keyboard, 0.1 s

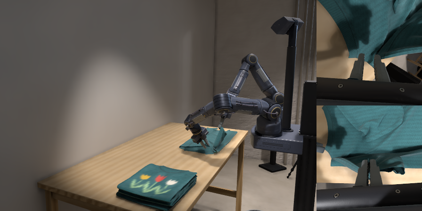R 441 445 1869, -33 94 3, 42 11 90, 3. L 320 544 1733, 51 81 30, 69 -59 41, 18. Base. Camera 604, 0 16 99, 100 0 0

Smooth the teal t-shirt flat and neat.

R> x3 L> a9 r2 w9 e2
